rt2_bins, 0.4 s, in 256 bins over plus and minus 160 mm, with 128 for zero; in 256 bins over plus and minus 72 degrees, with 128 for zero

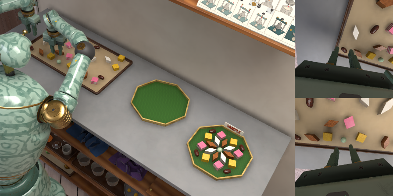R 562 64 95, -1 0 -100, 18 -98 0, 32. L 626 271 100, 0 0 -100, -5 -100 0, 31. Base. Camera -581 -901 1377, 63 23 -74, 43 -90 8

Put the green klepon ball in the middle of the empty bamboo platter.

0 132 129 100 128 128 128 181 128 128 128 128 128 128 183 128 128 128
